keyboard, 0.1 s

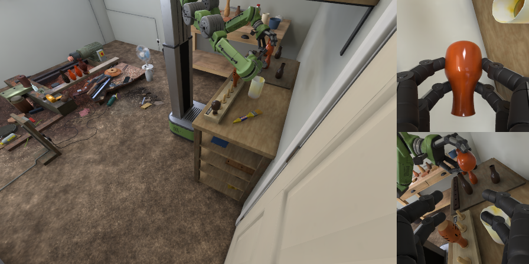R 336 427 923, 44 22 87, 75 44 -49, 54, tips 18 -35 146, 18 35 147, -18 35 146, -18 -35 146. L 464 421 1098, 45 51 -73, -25 86 45, 43, tips 19 30 146, 18 -29 146, -18 -17 145, -18 19 145. Base. Camera 1514, 1 75 66, 100 -1 0

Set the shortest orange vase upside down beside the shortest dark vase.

R> d8 r4 w8 i3 e1 l1 L> a13 r3 s15 k2 q1 j2 x15
